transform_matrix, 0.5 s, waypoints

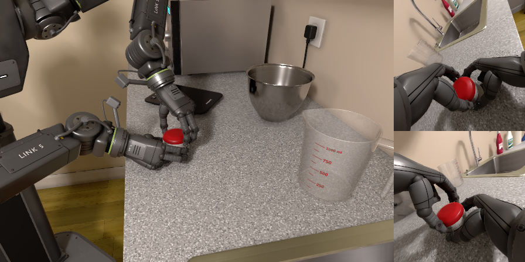R 464 230 937, 13 88 -45, 99 -16 -2, 55, tips 13 5 105, 19 73 106, 5 73 105, -9 36 47, -18 35 42. L 465 239 964, -1 0 -100, -100 9 1, 54, tips 15 -6 105, 20 -73 105, 4 -72 105, -8 -34 49, -18 -33 44. Camera 801 -186 1299, -47 72 -51, 84 55 0
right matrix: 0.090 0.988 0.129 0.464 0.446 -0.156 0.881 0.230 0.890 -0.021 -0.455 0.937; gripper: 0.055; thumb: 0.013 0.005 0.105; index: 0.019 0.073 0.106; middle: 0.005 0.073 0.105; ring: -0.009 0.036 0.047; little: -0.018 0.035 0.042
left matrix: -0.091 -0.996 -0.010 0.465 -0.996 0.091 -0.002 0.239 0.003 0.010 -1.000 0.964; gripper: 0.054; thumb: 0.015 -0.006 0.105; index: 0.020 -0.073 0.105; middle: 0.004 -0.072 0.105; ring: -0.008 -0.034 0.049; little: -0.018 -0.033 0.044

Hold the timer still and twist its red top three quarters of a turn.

right matrix: 0.090 0.988 0.124 0.465 0.445 -0.152 0.882 0.230 0.891 -0.024 -0.454 0.937; gripper: 0.040; thumb: 0.015 0.044 0.096; index: 0.018 0.054 0.104; middle: 0.005 0.054 0.101
left matrix: -0.923 -0.385 0.003 0.466 -0.385 0.923 -0.004 0.236 -0.001 -0.005 -1.000 0.965; gripper: 0.040; thumb: 0.013 -0.043 0.096; index: 0.018 -0.054 0.103; middle: 0.005 -0.053 0.100; ring: -0.008 -0.034 0.048; little: -0.018 -0.034 0.044
